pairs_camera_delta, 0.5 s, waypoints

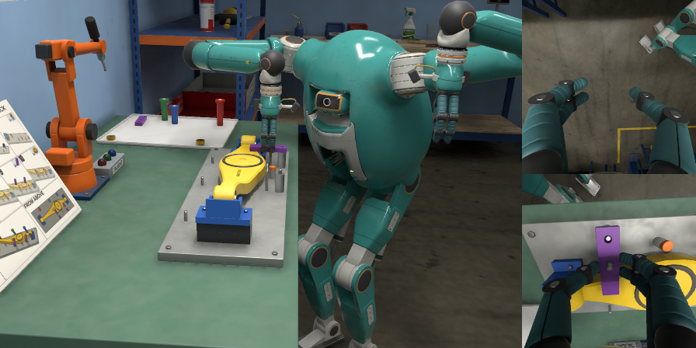R 22 -83 1529, -4 95 32, -6 32 -95, 23, tips 0 -20 145, 12 20 146, -12 20 146. L 390 -95 1155, -3 93 35, 15 -34 93, 59, tips 0 39 145, 12 -38 147, -12 -38 147. Base. Camera 1330, 3 -94 -34

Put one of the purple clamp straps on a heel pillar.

R: position x=-12 y=-34 z=+2 rotation rx=+0.0 ry=+1.8 rz=+0.7 grip=+15 thumb thumb_x=+0 thumb_y=-7 thumb_z=+0 index index_x=+0 index_y=+8 index_z=+0 middle middle_x=+0 middle_y=+8 middle_z=+0 | L: position x=+0 y=+0 z=+0 grip=+1 thumb thumb_x=+0 thumb_y=+1 thumb_z=+0 index index_x=+0 index_y=-1 index_z=+0 middle middle_x=+0 middle_y=+0 middle_z=+0 | base forward=+0 left=+0 turn_left=+0.0
